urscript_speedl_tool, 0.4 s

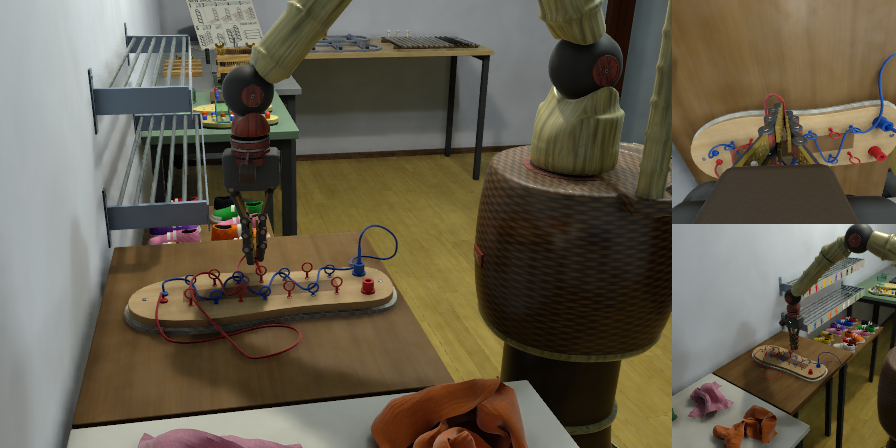R -136 497 1126, 1 100 0, 100 -1 9, 2. Camera 556, 0 37 93, 100 -1 0

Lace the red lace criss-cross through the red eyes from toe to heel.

speedl(in_tool([-0.052, 0.010, 0.004, 0.00, 0.00, 0.00]), a=5)
rq_move(255)
